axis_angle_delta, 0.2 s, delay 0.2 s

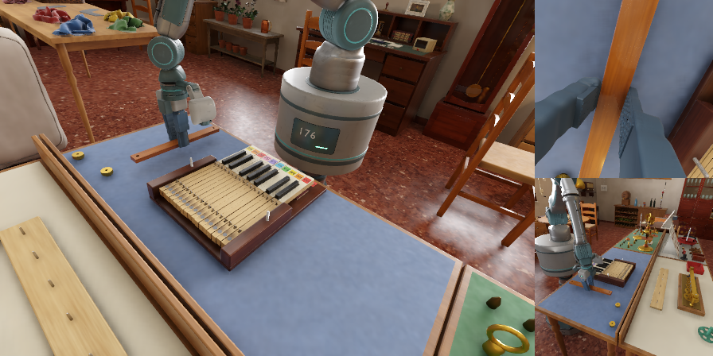R 350 -354 769, 4 11 -99, 29 95 12, 27. Base. Camera 920 119 1196, -76 -25 -60, -39 92 10

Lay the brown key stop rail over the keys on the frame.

position: 3.0 5.5 6.5; rotation: 0.01 0.01 1.00 21.2; gripper: 0.0
base: 0.0 0.0 0.0
